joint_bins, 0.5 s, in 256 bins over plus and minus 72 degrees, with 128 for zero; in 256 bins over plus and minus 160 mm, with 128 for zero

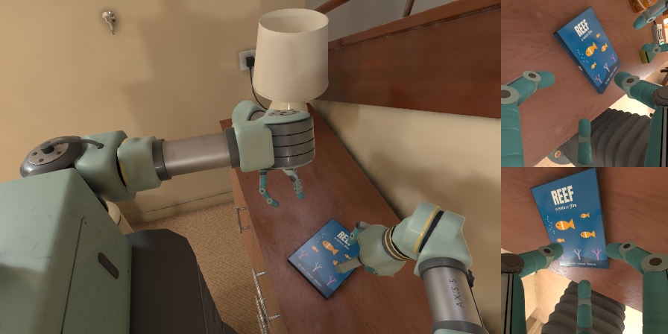R joints 84 9 -92 69 -102 86 -41, 543 59 111, -13 33 -94, -31 -91 -27, 59, tips 0 -37 146, 32 19 146, -32 19 146. L joints 93 -10 118 107 52 141 136, 471 270 112, 28 -68 -68, 22 -65 73, 81, tips 0 48 147, 42 -24 147, -42 -24 147. Torso joints 373. Camera 269 -160 717, 15 68 -72, 96 -26 -5

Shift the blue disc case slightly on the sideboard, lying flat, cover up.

116 124 131 102 141 125 47 105 128 128 128 128 128 128 128 128 128 118 125 140 120 145 131 133 146 128 128 128 128 128 128 128 128 128 127
